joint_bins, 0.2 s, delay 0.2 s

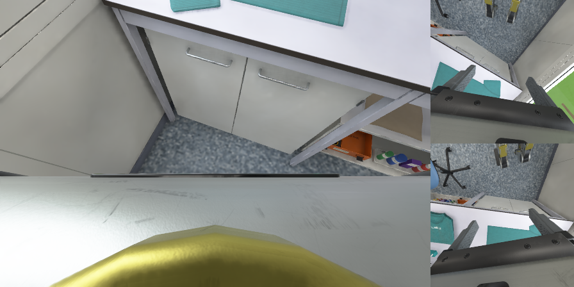R joints 160 29 -122 74 -36 115 -140, 348 -195 452, 1 0 -100, 0 100 0, 110. L joints 154 6 -124 51 152 -115 39, 389 86 466, 1 0 -100, 0 100 0, 110. Torso joints 418. Base. Head 0 69. Camera 92 0 365, 37 0 -93, 0 -100 0

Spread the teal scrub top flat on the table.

129 128 128 129 128 128 129 255 129 129 128 129 128 128 129 255 128 169 128 128 128 128
